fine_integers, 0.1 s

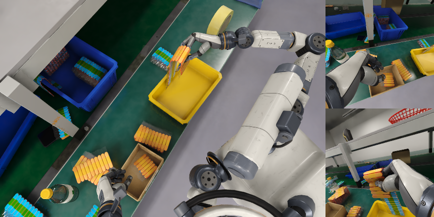R 426 -36 1087, -2 89 -46, 90 22 39, 0, tips 15 40 124, 22 51 126, 4 54 125, -12 43 120, -27 49 109. L 222 379 1025, 6 -62 -79, -92 -33 19, 13, tips 15 -32 125, 21 -61 125, 4 -61 125, -13 -61 121, -27 -63 109. Camera 101 311 1796, 28 -21 -94, -61 -79 -1
42558,-3599,108651,-11989,-19520,-11746,0,1498,3990,12425,2158,5106,12589,384,5380,12472,-1182,4312,11970,-2735,4934,10920,22229,37931,102496,21458,-14051,5556,1318,1465,-3249,12459,2112,-6071,12531,356,-6063,12537,-1251,-6144,12133,-2726,-6324,10945

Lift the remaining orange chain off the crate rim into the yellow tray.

43428,-3420,105436,-12199,-19303,-11305,0,2035,6711,11153,1878,3048,11598,455,4512,11998,-1179,4298,11961,-2799,4944,10911,22226,37942,102489,21456,-14048,5559,1304,1463,-3259,12458,2182,-6118,12531,298,-6030,12466,-1208,-6133,12130,-2720,-6296,10945
